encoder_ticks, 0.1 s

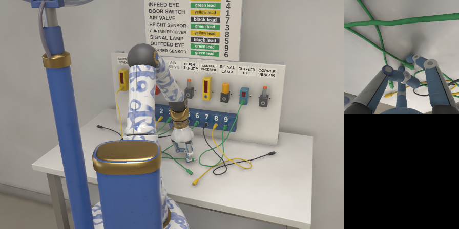R joints -3 30 -22 114 8 37 69, 461 -134 16, -1 -10 -99, -3 -99 10, 29, tips 0 28 103, 17 10 147, -17 10 147. Torso joints 510. Base. Camera -794 -107 781, 91 2 -41, 1 -100 -2
2014,2388,1799,3348,2144,2466,2829,29,0,28,103,17,10,147,-17,10,147,510,0,0,2048

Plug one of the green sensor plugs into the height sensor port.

2014,2388,1799,3348,2144,2467,2829,26,0,28,103,13,7,147,-13,8,147,510,0,0,2048
